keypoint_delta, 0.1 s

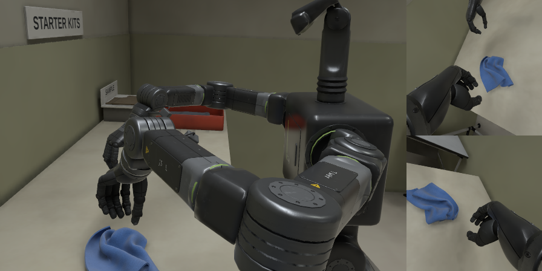R -215 409 997, 0 100 0, -77 0 -63, 23, tips 15 28 124, 21 66 125, 4 66 125, -13 67 122, -27 69 110. L -137 379 677, 0 100 0, 63 0 -77, 23, tips 15 -28 124, 21 -66 125, 4 -66 125, -12 -66 122, -27 -68 109. Base. Camera 602, 1 29 96, 100 -4 0

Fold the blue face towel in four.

R499502495504499502495499500t500498500i500502500m500501500r500501500l500501500 L496502497510499503502499509t500503500i500498500m500498500r500498500l500498500
